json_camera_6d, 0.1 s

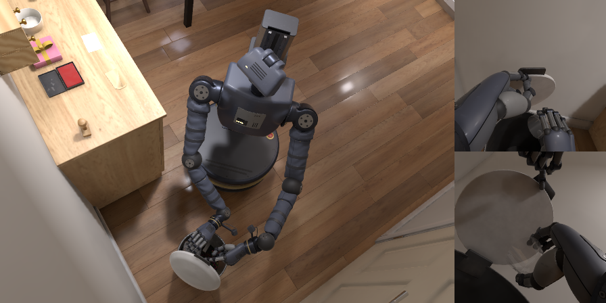R -150 450 1595, -68 73 4, -9 -3 -100, 56, tips 16 9 124, 21 80 125, 4 81 125, -12 79 122, -27 76 109. L -54 413 1480, -81 -8 58, 48 -66 58, 0, tips 33 -79 94, 28 -110 122, 5 -40 64, -10 -38 59, -22 -38 54. Camera 2071, 15 -37 -92
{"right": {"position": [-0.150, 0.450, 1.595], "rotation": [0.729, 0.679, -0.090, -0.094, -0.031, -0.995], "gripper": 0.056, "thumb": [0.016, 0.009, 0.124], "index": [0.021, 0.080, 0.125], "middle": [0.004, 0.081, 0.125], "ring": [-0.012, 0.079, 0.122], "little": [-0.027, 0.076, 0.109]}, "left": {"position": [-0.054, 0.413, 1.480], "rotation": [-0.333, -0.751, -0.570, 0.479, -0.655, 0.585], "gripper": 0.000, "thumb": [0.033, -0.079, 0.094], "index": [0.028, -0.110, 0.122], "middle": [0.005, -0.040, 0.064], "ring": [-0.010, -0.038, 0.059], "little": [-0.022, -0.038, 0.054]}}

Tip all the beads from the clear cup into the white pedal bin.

{"right": {"position": [-0.155, 0.449, 1.596], "rotation": [0.741, 0.628, -0.239, -0.231, -0.095, -0.968], "gripper": 0.042, "thumb": [0.016, 0.028, 0.122], "index": [0.021, 0.070, 0.124], "middle": [0.004, 0.075, 0.124], "ring": [-0.012, 0.076, 0.121], "little": [-0.027, 0.076, 0.109]}, "left": {"position": [-0.054, 0.413, 1.480], "rotation": [-0.333, -0.751, -0.570, 0.479, -0.655, 0.585], "gripper": 0.000, "thumb": [0.033, -0.078, 0.094], "index": [0.028, -0.109, 0.122], "middle": [0.005, -0.041, 0.064], "ring": [-0.010, -0.038, 0.058], "little": [-0.022, -0.038, 0.054]}}
